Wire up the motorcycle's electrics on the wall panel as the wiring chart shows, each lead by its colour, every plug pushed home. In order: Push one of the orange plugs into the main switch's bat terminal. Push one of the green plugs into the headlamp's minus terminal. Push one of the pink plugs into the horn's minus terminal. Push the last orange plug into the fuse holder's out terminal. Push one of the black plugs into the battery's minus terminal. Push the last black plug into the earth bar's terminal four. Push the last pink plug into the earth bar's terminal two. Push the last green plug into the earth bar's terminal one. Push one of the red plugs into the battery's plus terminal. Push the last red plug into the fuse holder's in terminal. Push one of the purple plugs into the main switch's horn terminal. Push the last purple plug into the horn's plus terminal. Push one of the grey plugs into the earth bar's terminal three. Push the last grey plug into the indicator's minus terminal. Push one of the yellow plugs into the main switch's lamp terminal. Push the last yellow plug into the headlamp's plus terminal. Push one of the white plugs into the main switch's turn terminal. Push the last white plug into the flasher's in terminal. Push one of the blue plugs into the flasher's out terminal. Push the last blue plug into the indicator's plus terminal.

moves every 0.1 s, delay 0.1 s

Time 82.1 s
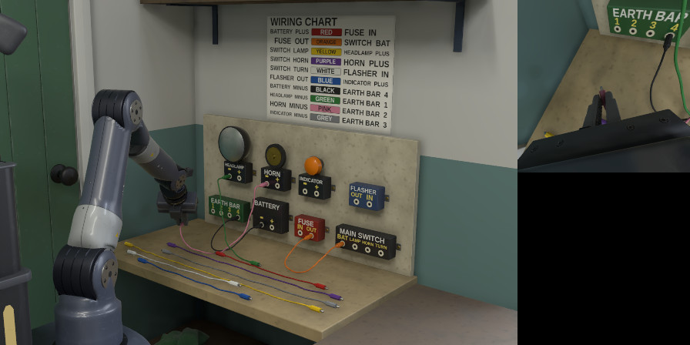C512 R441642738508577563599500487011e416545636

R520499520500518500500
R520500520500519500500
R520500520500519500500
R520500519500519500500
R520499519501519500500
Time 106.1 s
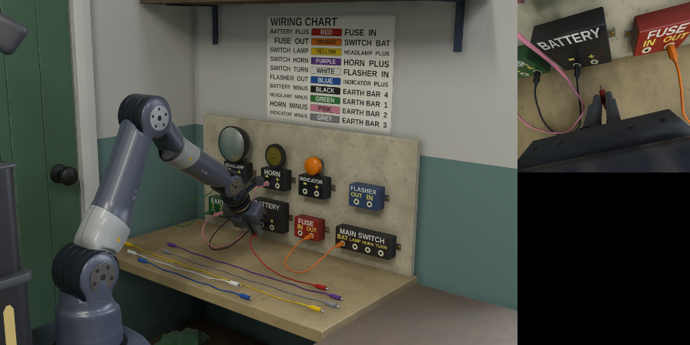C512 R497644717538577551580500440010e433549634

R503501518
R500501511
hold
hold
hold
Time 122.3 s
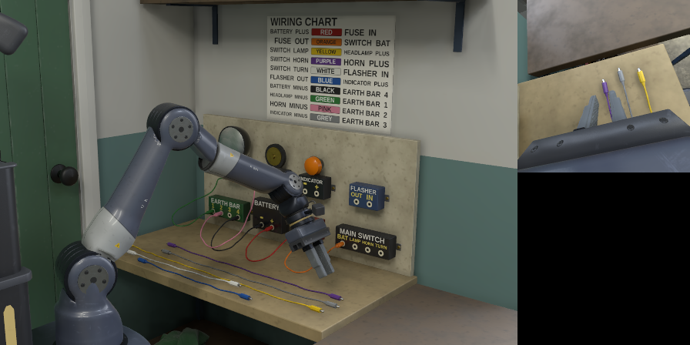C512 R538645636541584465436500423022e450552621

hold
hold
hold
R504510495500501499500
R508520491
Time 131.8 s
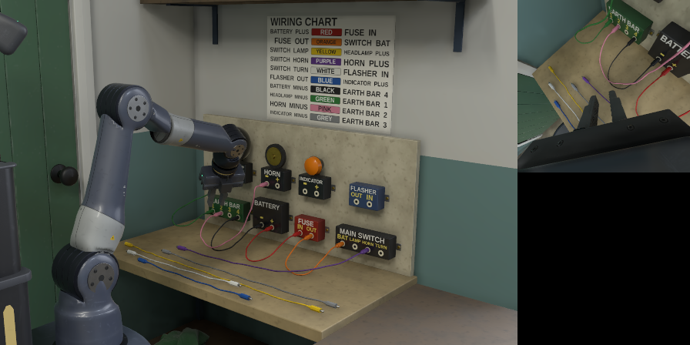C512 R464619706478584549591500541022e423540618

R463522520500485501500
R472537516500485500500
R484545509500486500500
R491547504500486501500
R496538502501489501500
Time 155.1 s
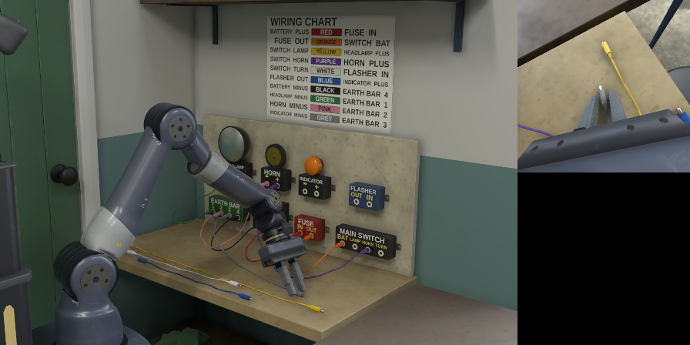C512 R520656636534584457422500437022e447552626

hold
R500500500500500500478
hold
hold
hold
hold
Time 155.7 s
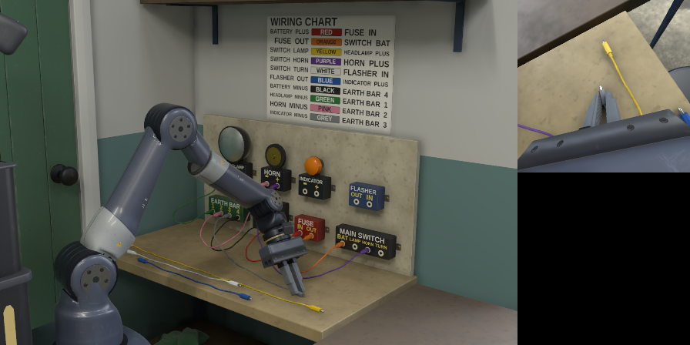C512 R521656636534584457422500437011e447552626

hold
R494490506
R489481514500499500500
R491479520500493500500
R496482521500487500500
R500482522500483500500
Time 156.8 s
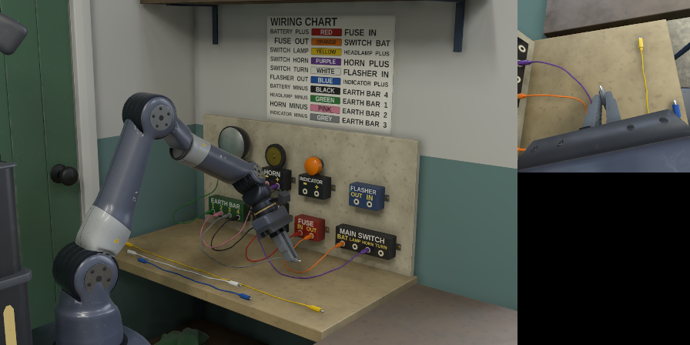C512 R518641655549584475455500411011e436546624

R501483523500481500500
R501483523500481500500
R500484523501481500500
R500484523501482500500
R500483523500481500500
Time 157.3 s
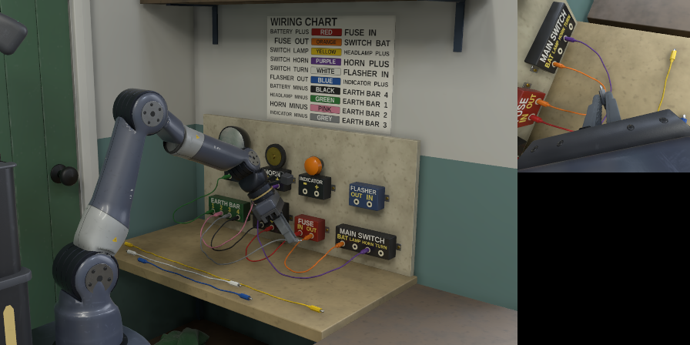C512 R518632668554584494490500401011e432544622

R500483522500481500500
R500484522501481499500
R500484523501481500500
R500484523500481500500
R500484522500481500500
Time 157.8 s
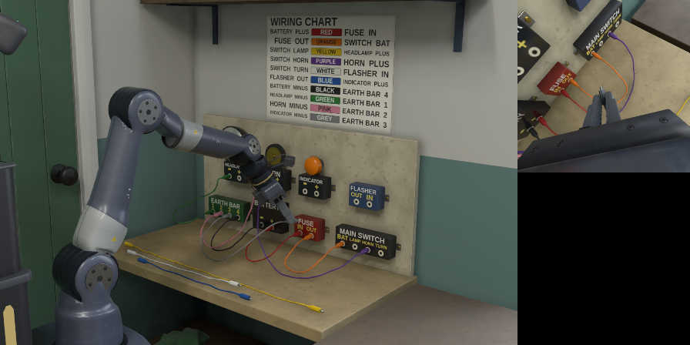C512 R518623682553584514526500403011e430543620

R500484522500482500500
R500484522500482500500
R500484523500481500500
R500485523501480500500
R502487524501481500500
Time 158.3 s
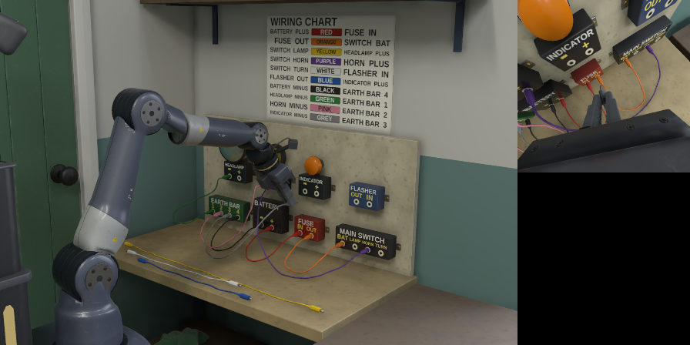C512 R518614694544584531558500419011e431543621

R505490523500482500500
R508496519500487500500
R510500515500493500500
R508501509
hold
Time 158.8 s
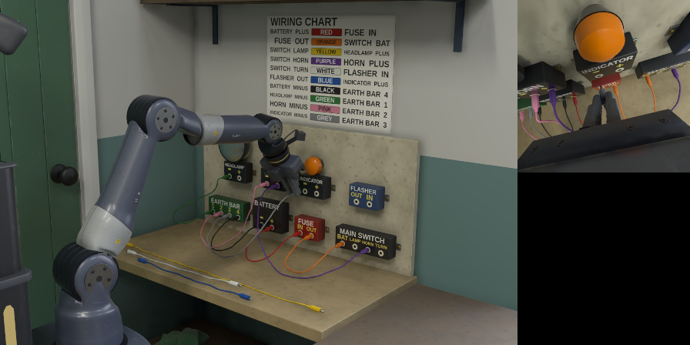C512 R522612705535584541576500435011e438548626

R500499500
hold
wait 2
R503499502
R506499505501500500500
R507499506
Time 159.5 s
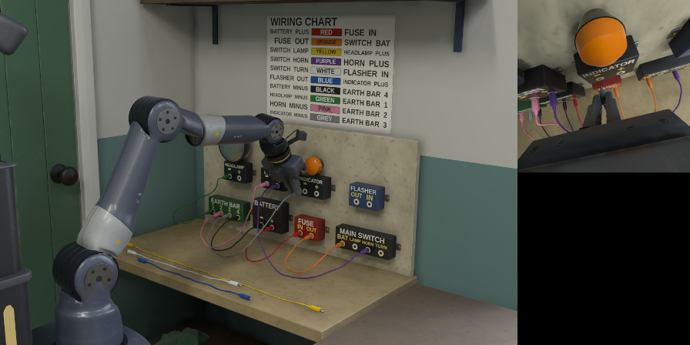C512 R523612706535584541576500435011e439549627

R507499506
R507499508
R508499509
R507499508
hold
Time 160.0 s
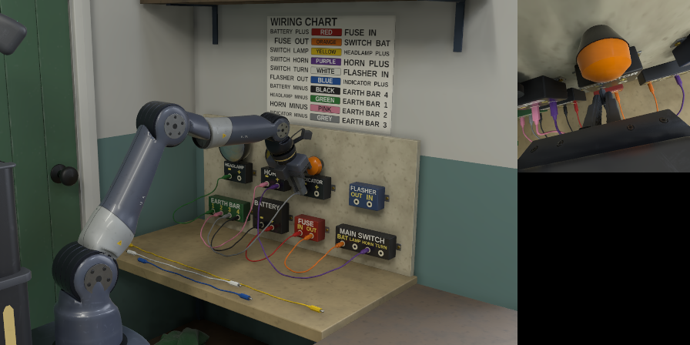C512 R526612709534585541576501435011e443552631

hold
R501499501
R498499498
hold
R498499498
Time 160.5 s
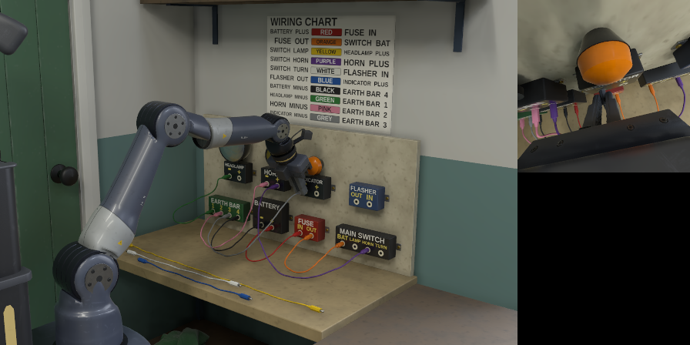C512 R526612710536584542576500435011e443552630

hold
hold
R498499498500500500511
hold
hold
hold
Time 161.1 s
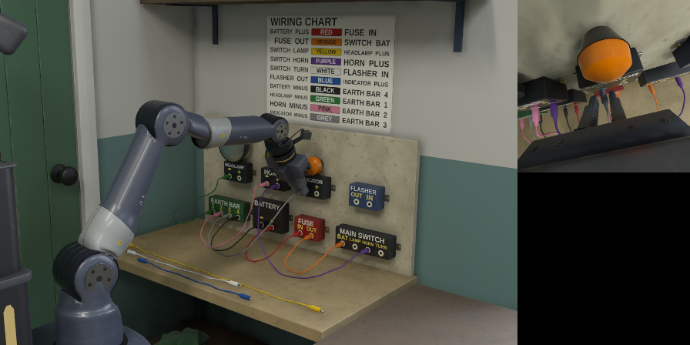C512 R526612709536584542576500435022e442551630

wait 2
R492491491
R484485481
R479486473500505500500
R477494471500512500500
R474500469500516500500
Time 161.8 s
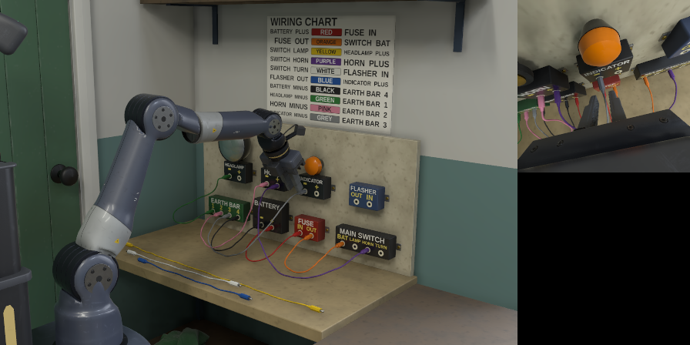C512 R520608702537584541574500432022e436546624

R475504467499517500500
R480507466499518501500
R484510465500519501500
R491513464500518500500
R497515464500518500500
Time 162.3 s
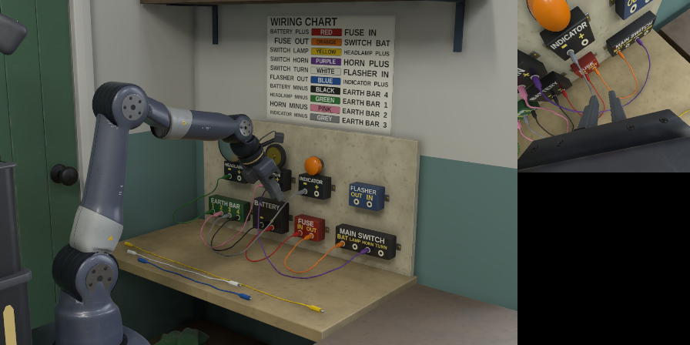C512 R509611684548584526548500412022e422539613

R502516464500518500500
R506518464499518500500
R509518465499518500500
R510519465500518501500
R511519465500518500500
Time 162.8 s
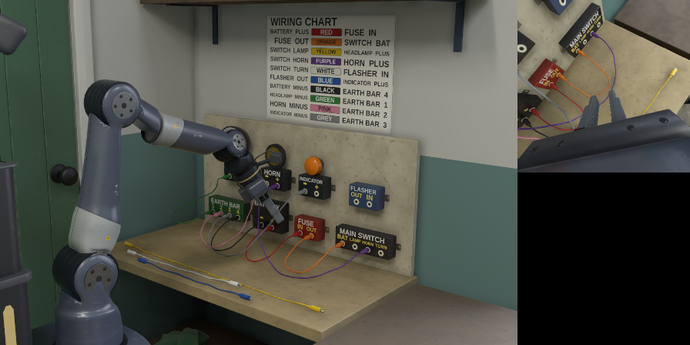C512 R510620665554584508515500401022e419538610

R511519465500519500500
R510519466500519500500
R510519466499518500500
R510519466499518500500
R509519466500518500500
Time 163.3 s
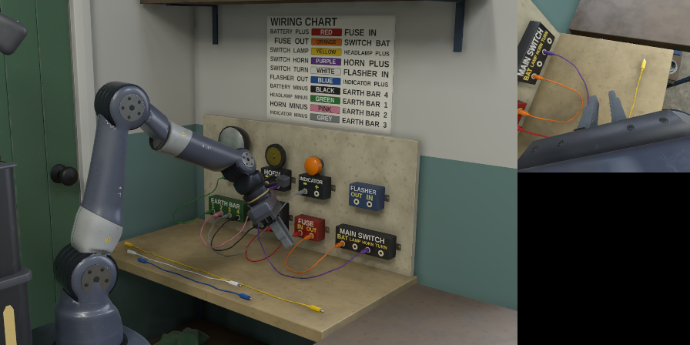C512 R516630646554584489480500402022e425539611

R509519465500518500500
R510519465500518500500
R510519466500518500500
R509518467500518500500
R507514473499515500500
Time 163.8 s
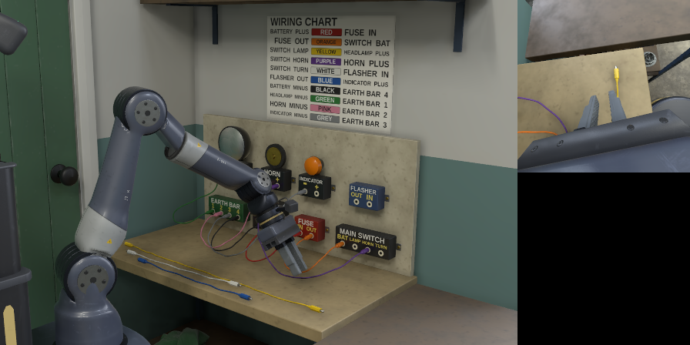C512 R522641627547584472448500415022e434542612

R505510479499511500500
R502505488500506500500
R501502496
hold
R500500500
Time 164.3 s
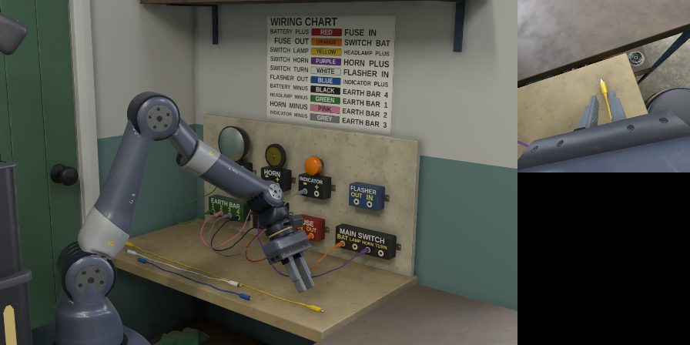C512 R524646618541584464434500425022e440545612

hold
hold
R505510495
R509520491500501499500
R510522490
R508517492500500500500
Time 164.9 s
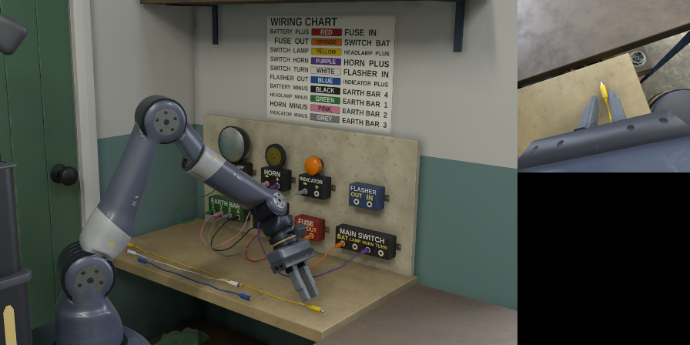C512 R527652616541584463433500425022e444546613

R505511495
R502505497
hold
R500500499
R500500499500500500478
hold
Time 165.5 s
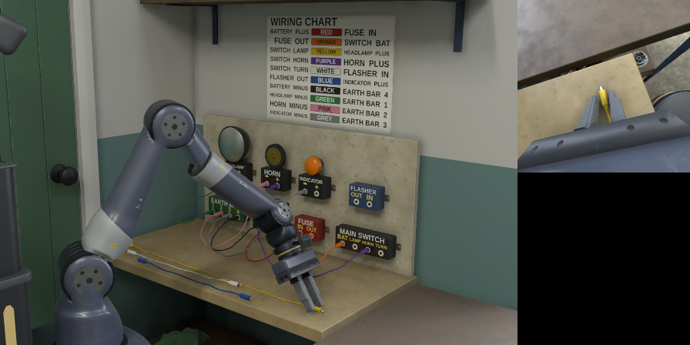C512 R529656614541584464434500425022e448549613

hold
hold
hold
hold
R497488504500499500500
R496476507500498500500
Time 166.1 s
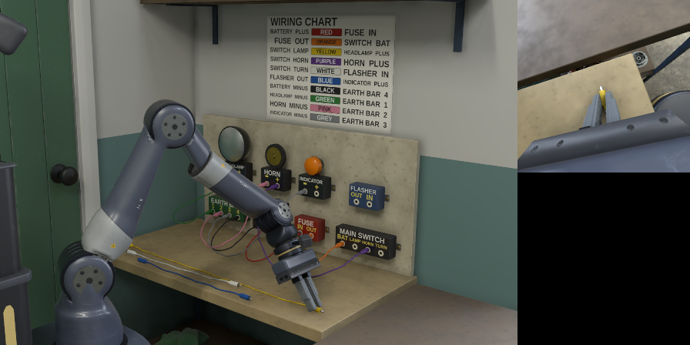C512 R529656614541584463434500425010e448549613

R499470510500492500500
R503471512500485500500
R505470514500482500500
R505470514500481500500
R506472516500481500500
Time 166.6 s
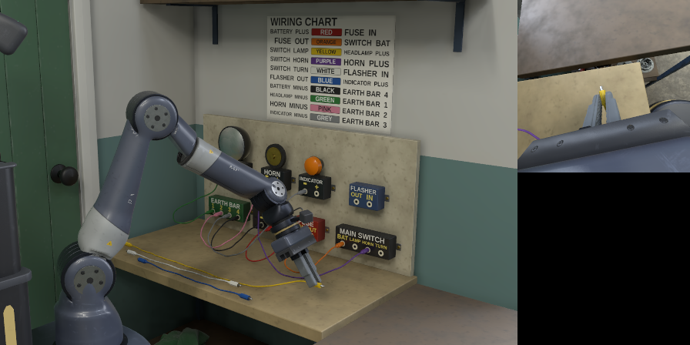C512 R529642620547584472449500414010e438544610

R508475519500482499500
R509479523500482500500
R510484525500482500500
R512490528501482500500
R512495530501482500500
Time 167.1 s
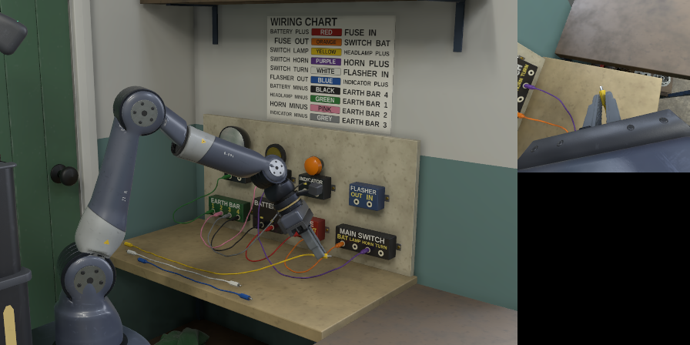C512 R534629631554584490483499402010e433541609

R512499530500482500500
R512502530500482500500
R512504530500482500500
R512504531501481499500
R512504530501481499500
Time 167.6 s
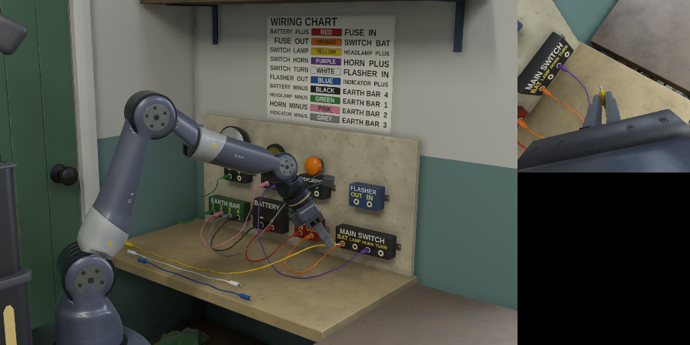C512 R541629648554584509517500401010e439544612

R511503529500482500500
R511504530500482500500
R511506530500481500500
R512509529501481500500
R511512526501482500500
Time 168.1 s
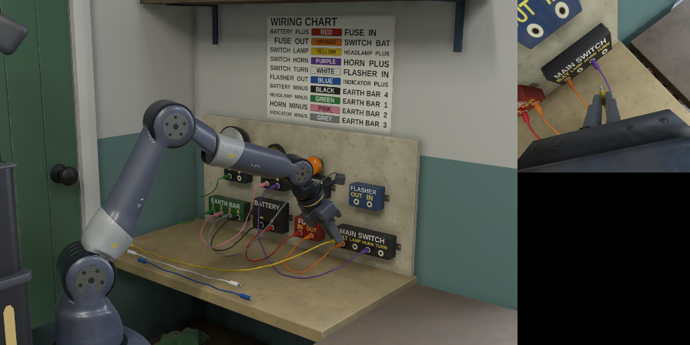C512 R548633667546584529553500415010e451552618

R509518520500482499500
R508522515500482499500
R509518513501488500500
R509510512500494500500
R506504508500497500500
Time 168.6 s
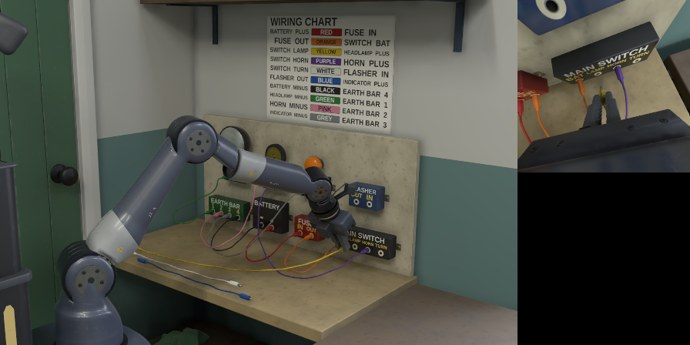C512 R553642676537584541574500433010e460560621

hold
hold
hold
hold
R503499503
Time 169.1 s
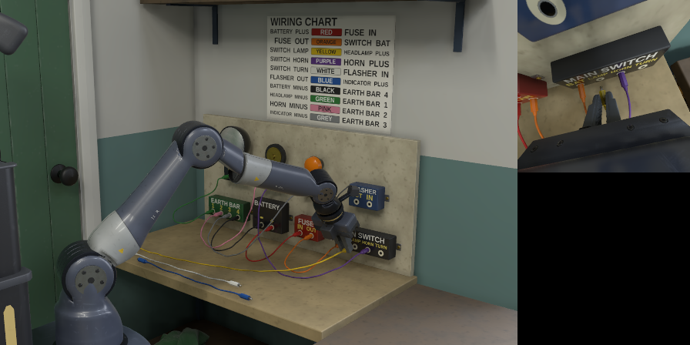C512 R555643678535584542576500435010e462562622

R506499506
R507499507
R506499507
R507499508
R508499509
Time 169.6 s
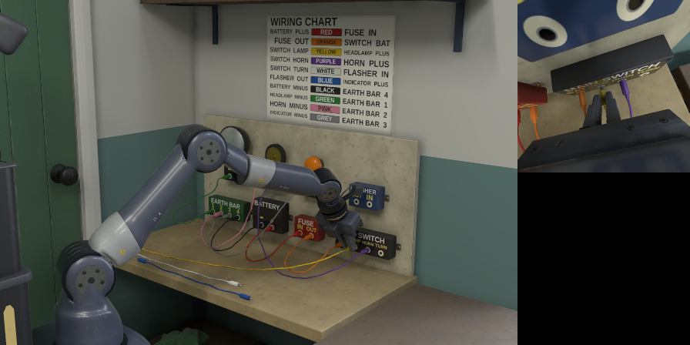C512 R558643681535584542576501435010e465565624

R507499508
hold
hold
R501499501
R498499499
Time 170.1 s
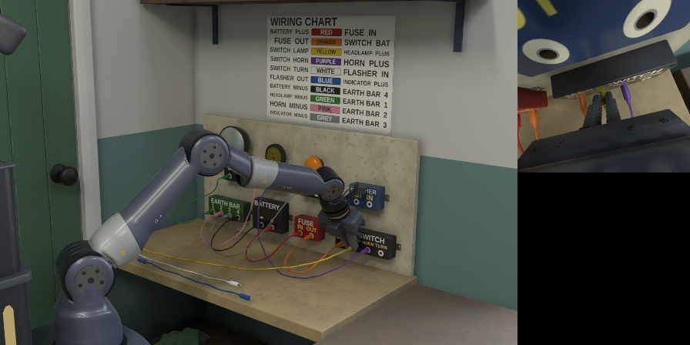C512 R559643682534585541576501435010e466567625

R498499498
R498499498500500500500
hold
hold
R498499499500500500512
hold
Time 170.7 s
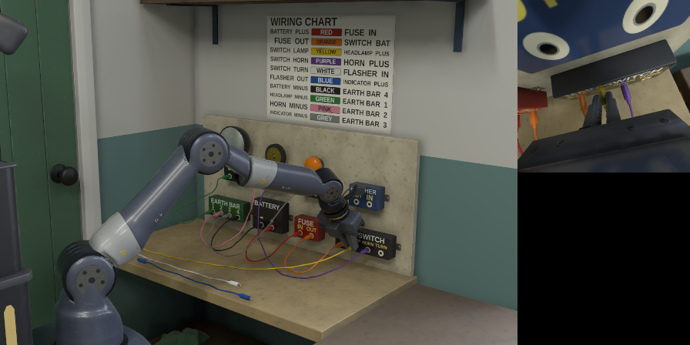C512 R559643682536584542576500435010e465566624

hold
hold
hold
hold
R492491490
R483482480500499500500
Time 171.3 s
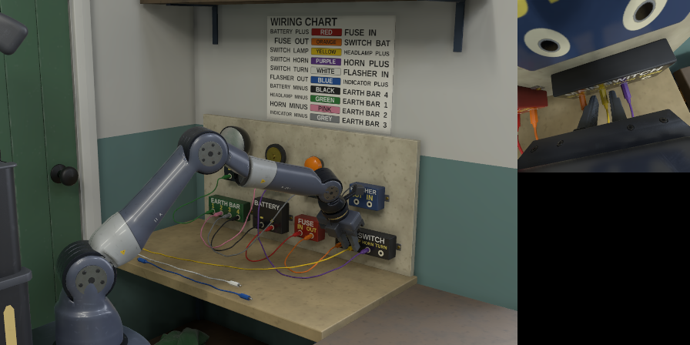C512 R558643682536584542576500435022e465566624

R474477470500495500500
R468480466500490500500
R462481464501487500500
R457483468501486501500
R453487482501486501500
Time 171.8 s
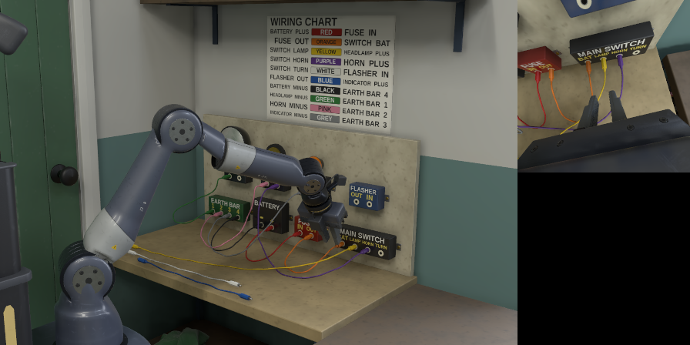C512 R541632665529583548585501447022e452552613

R448491497501485501500
R446495510501485501500
R448498520501485500500
R448499525501485500500
R449499526501486501500
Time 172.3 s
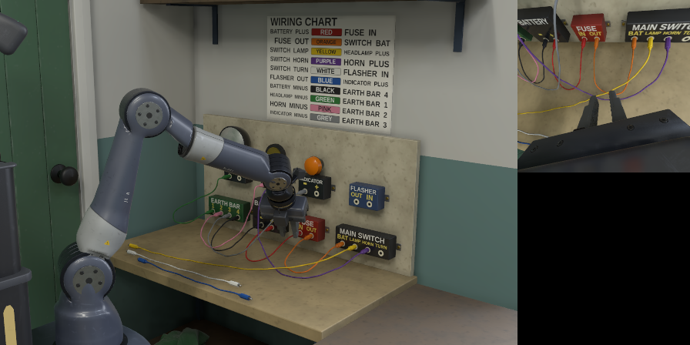C512 R513629668515582555596501472022e436542608

R449500526501486501500
R450500525502485501500
R449499526502485501500
R450500525501485501500
R449500525501485500500
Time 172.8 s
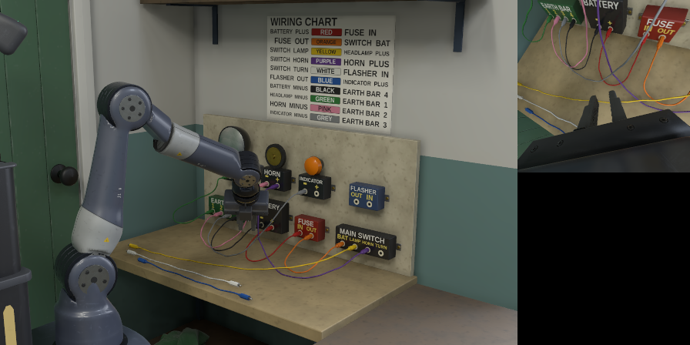C512 R486628682498581559600503499022e425539609

R450499525502485500500
R449499525502485501500
R450500525501486501500
R451499525501486500500
R451499525502485500500
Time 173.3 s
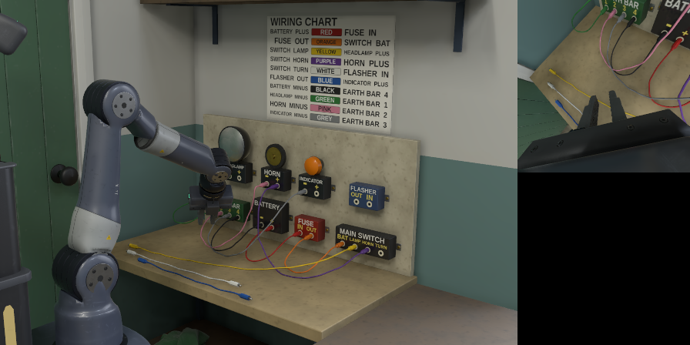C512 R458629696482580558596502527022e418538611

R450499524502485501500
R450499524501485501500
R450499525501485501500
R451500525502486501500
R451506525502486501500
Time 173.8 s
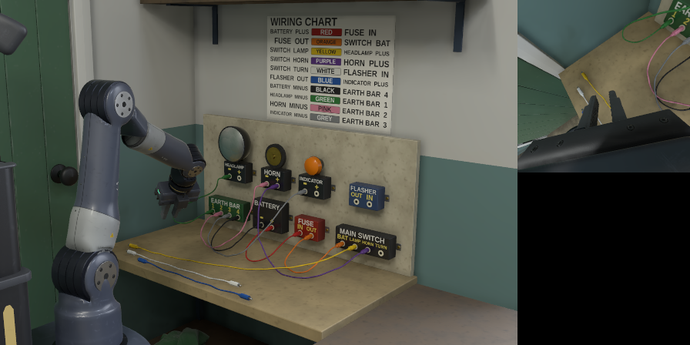C512 R430628710466578552585502552022e415538615

R455513523502486500500
R466527518502486500500
R478538512501486501500
R490535507501489501500
R496525503501493500500
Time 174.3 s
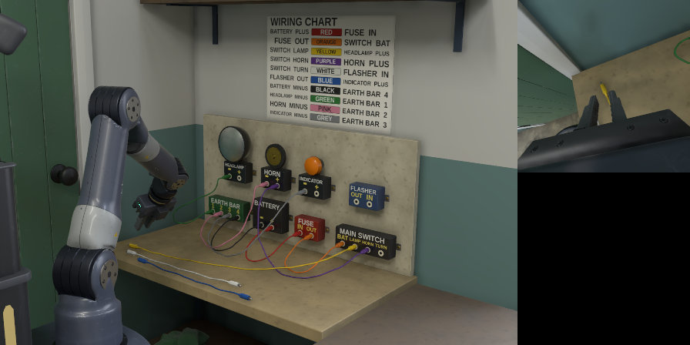C512 R411642719453577543569501573022e416543630

R498514501501497500500
R499505500
hold
R500499500500500500500
hold
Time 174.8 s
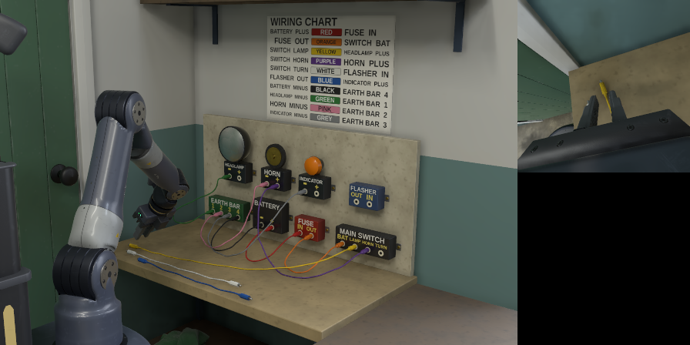C512 R410647720451576542566500576022e418546636

hold
hold
hold
R501499498
hold
R501499499
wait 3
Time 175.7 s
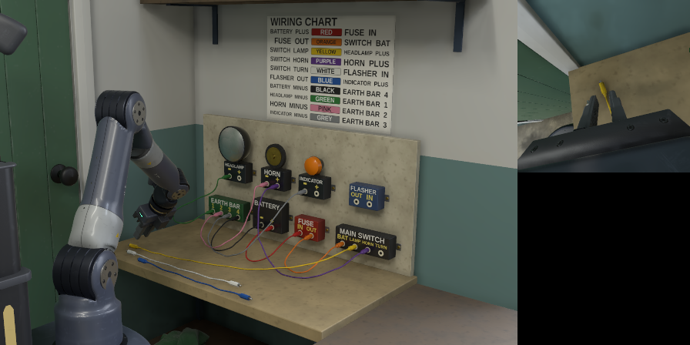C512 R411647720451576542565500576022e418546636

R494509504500495500500
R488519508500490500500
R487521509
R490515507500498500500
R493509505
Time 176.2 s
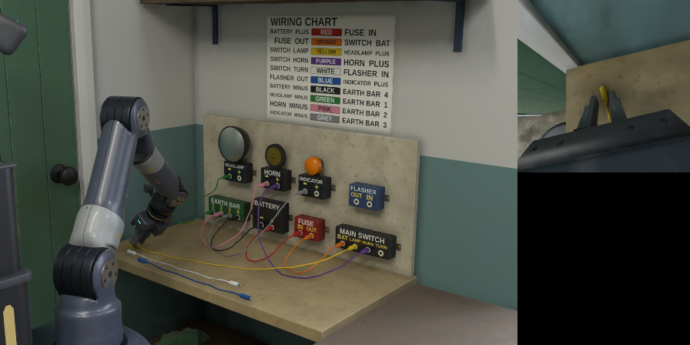C512 R406654723447577537558501581022e419550643

R496505502
hold
hold
R500500499500500500478
hold
hold
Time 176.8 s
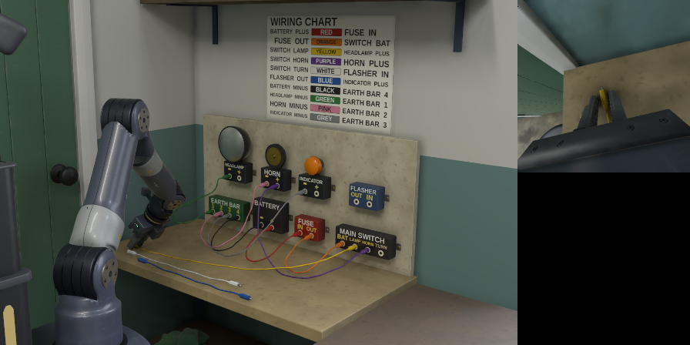C512 R405656725447576537558500581022e419551646

hold
hold
hold
R505487497500501500500
R511476495500503500500
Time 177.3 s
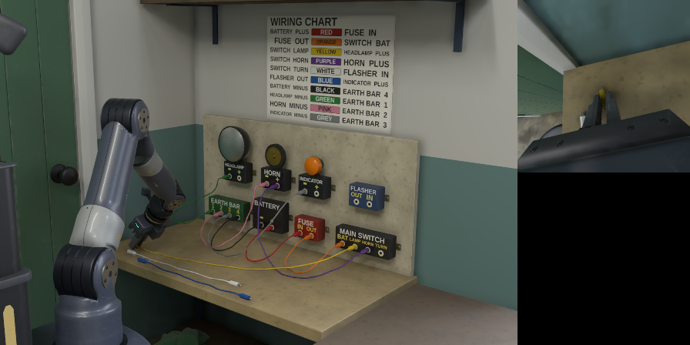C512 R405656724447577537558501581011e419551646

R518472495500509500500
R524474496500516501500
R527474497500519500500
R527475497500519500500
R526475497500519500500
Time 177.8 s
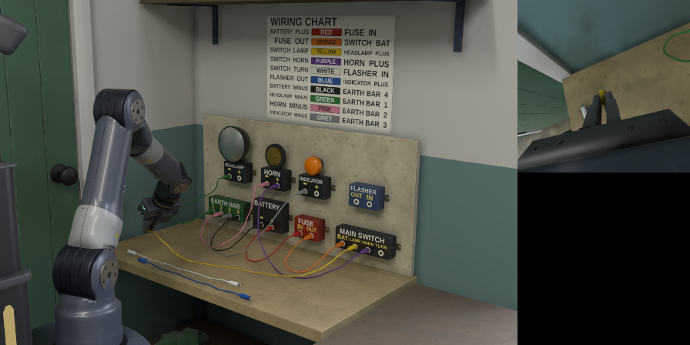C512 R417641723458576549577501564011e418545634

R526476497500519500500
R527475497500519500500
R526475497500519500500
R527475497500519499500
R527475497500519499500
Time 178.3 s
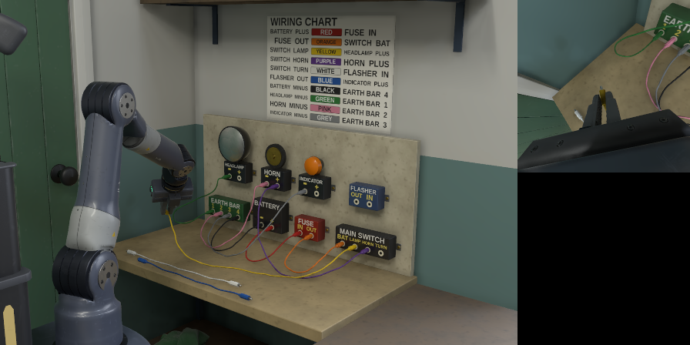C512 R431628721478577560594501533011e415540621

R527475497500519500500
R527476498500519500500
R528479501500519500500
R530480505501519500500
R530484510500519500500
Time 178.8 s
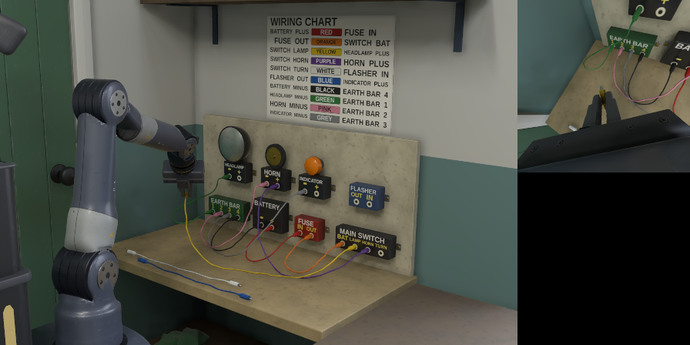C512 R446615721501577564600501497011e412537614

R530488515500520500500
R528493520500519499500
R527496522500519499500
R525499524500519500500
R524501525501520500500
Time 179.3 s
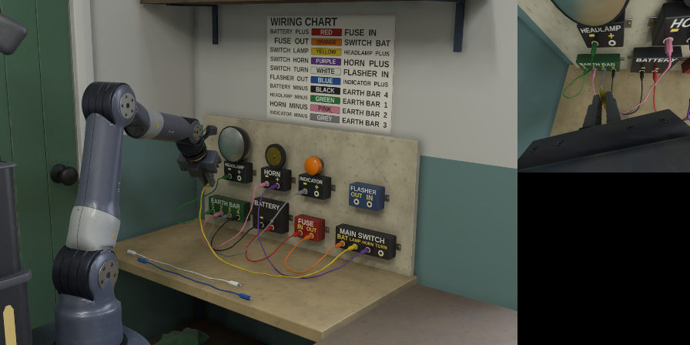C512 R462611731524577559592500462011e415540622

R524501525501520500500
R524501524501518500500
R521500521500513500500
R516500516500507500500
R509499509
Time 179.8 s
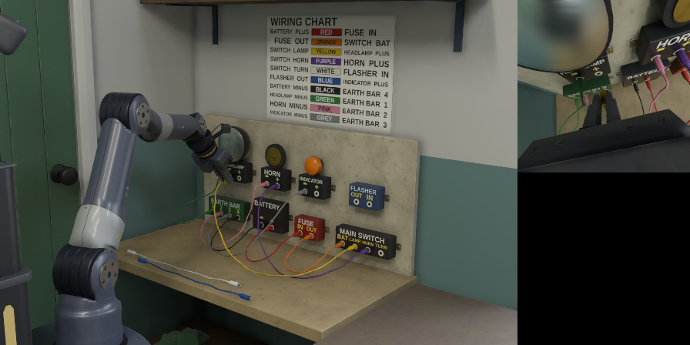C512 R474612745541577549577500436011e420547638

hold
R501498499
R500499499
hold
hold
R503499502500501500500
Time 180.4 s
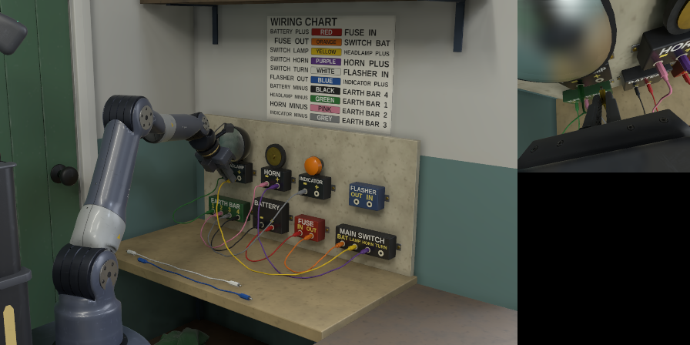C512 R476612746541577549576500435011e421549641

R506499505
R507500507
R507499507501500499500
R507499508
R509499509
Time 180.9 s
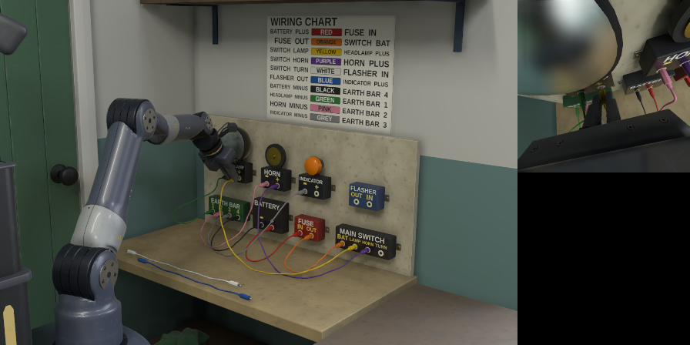C512 R479612749542577548576500434011e423551644

R508499508
hold
hold
R502499501
R499499498
hold
